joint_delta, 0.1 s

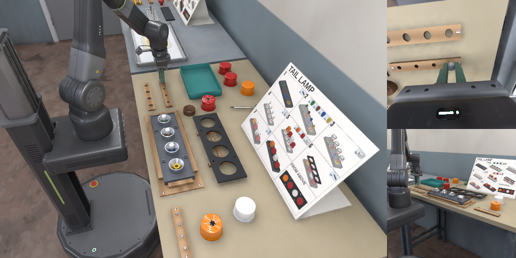R joints -44 30 108 0 42 45, 373 214 38, 0 0 -100, 1 100 0, 16. Torso joints 446. Base. Camera 236 -892 760, 18 70 -69, 97 -25 0

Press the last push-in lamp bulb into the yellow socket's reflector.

R500500500500500500484 B500500500
